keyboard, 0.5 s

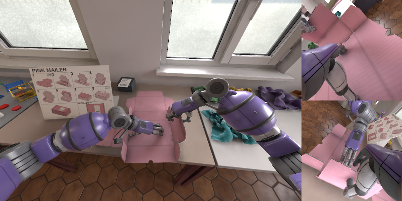R 128 403 283, -2 100 0, -100 -2 5, 23, tips 17 20 107, 17 73 107, 6 43 74, -10 41 67. L -24 510 270, 0 98 18, -100 1 -5, 96, tips 15 37 105, 21 -130 107, 4 -131 108, -12 -131 104. Base. Head 0 43. Camera 1306, 0 68 73, 100 0 0

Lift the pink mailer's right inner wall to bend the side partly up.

R> a12 r26 l1 x1 thumb 0 0 -1 L> middle 0 2 1
